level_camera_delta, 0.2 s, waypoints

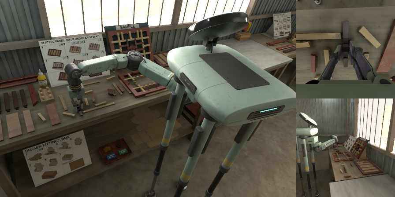R -325 835 892, 0 100 0, -87 0 -49, 21. Base. Camera 861, 7 63 77, 99 -11 0

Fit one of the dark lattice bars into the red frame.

R500504500500499500500 B499500500
